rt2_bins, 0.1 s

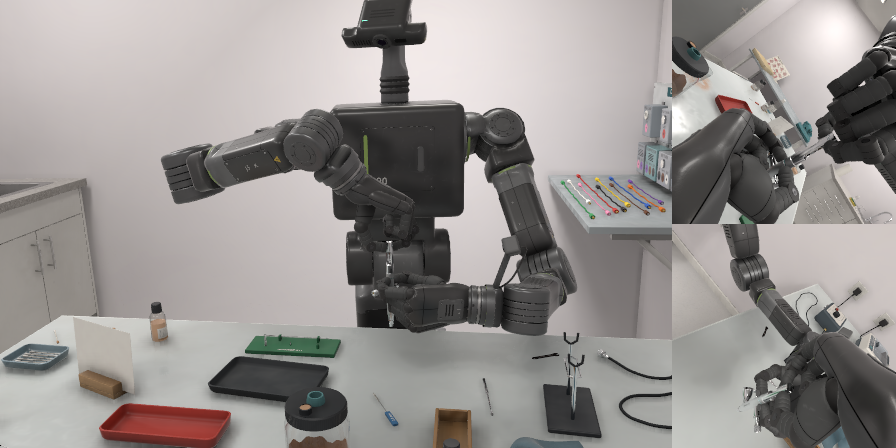R 444 -33 218, -2 6 -100, -22 97 6, 1, tips 17 35 106, 19 56 108, 6 45 63, -10 42 57, -22 41 51. L 436 -44 172, -67 -73 11, -74 67 2, 0, tips 18 -35 106, 19 -55 108, 7 -45 63, -10 -43 56, -22 -42 51. Base. Camera 1378 -68 502, -97 -5 -24, -4 100 -4

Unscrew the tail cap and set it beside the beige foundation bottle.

0 128 128 128 128 128 156 255 128 128 128 128 128 128 128 128 128 128 128 128 128 128 128 128 128 128 128 128 128 255 128 128 128 128 128 128 128 128 128 128 128 128 128 128 128 128 128 128
